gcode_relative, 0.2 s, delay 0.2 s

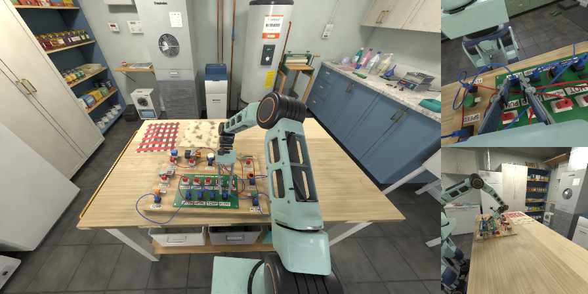R 369 142 70, -75 -2 -66, -2 100 0, 25. Base. Camera 3 140 672, 73 5 -68, 6 -100 0

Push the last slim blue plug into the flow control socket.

G91 G1 X16.2 Y0.3 Z33.8 A0.0 B-0.5 C0.0 S25.0
